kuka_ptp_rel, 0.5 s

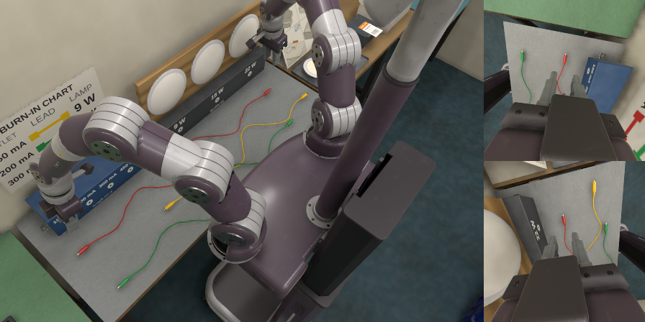R joints 29 30 20 92 -16 35 75, 428 -428 192, -1 -18 -98, -100 1 1, 30. L joints 27 26 25 91 -16 34 75, 424 416 192, 0 17 -98, 100 -2 0, 30. Torso joints 768. Base. Camera -132 469 1118, 32 -45 -84, -76 -65 6

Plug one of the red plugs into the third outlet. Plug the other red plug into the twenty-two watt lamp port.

R: PTP_REL {A1 0.00, A2 0.17, A3 -0.20, A4 0.10, A5 -0.03, A6 -0.06, A7 0.03}
L: PTP_REL {A1 -0.05, A2 -0.03, A3 0.26, A4 -0.31, A5 0.03, A6 0.09, A7 0.01}
SET_torso({t1 -41.8})
